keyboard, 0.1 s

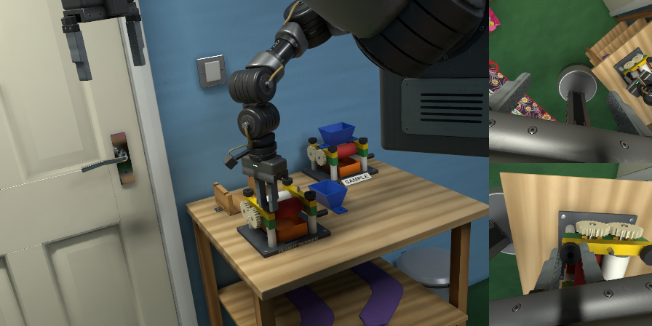R 0 486 1036, 0 100 0, -65 0 76, 27. L -228 92 791, 0 100 0, 53 0 85, 110. Base. Camera 611, -4 34 94, 99 12 0

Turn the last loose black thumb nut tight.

R> e12 x9
